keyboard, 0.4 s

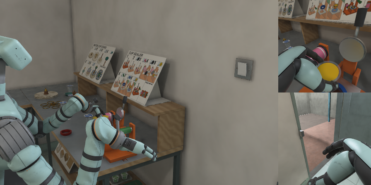R 26 479 887, 44 71 55, 79 -1 -61, 62, tips 12 2 104, 17 76 106, 3 76 106. L -188 536 1403, 65 76 6, 5 4 -100, 26, tips 13 -12 104, 12 -64 105, 5 -38 53. Base. Camera 731, 0 27 96, 100 0 0

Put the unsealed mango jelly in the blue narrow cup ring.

L> d13 f40 s4 e1 x15
